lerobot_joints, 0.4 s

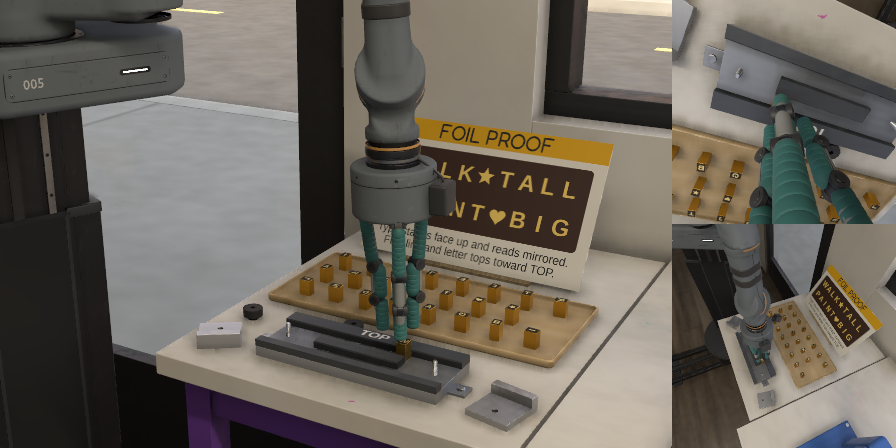R joints -46 14 63 112 -20 2 54, 462 286 60, 5 2 -100, -6 -100 -2, 26. Torso joints 867. Camera 1333 -431 587, -77 55 -34, 58 81 -1
{"j1.pos": -45.7, "j2.pos": 14.5, "j3.pos": 62.9, "j4.pos": 112.5, "j5.pos": -20.2, "j6.pos": 2.1, "j7.pos": 54.2, "grip.pos": 21, "t1.pos": 867.1}

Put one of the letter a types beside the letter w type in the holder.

{"j1.pos": -36.1, "j2.pos": -5.4, "j3.pos": 63.0, "j4.pos": 111.2, "j5.pos": -8.5, "j6.pos": 5.3, "j7.pos": 21.1, "grip.pos": 21, "t1.pos": 867.1}
